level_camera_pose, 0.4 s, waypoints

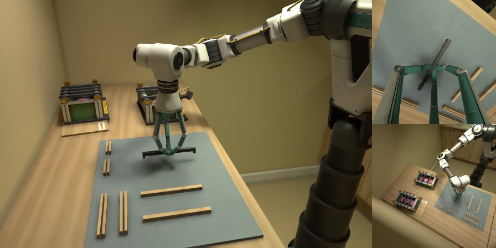R -48 469 753, 0 100 0, 20 0 -98, 3, tips 0 -14 198, 4 3 199, -3 3 199. Base. Camera 521, 0 44 90, 100 -1 0
R488617438500600500520500402003t500500500i500500500m500500500 B500500500

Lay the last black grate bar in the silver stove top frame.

R481601479500600500524500403031t500522491i471483484m529482483
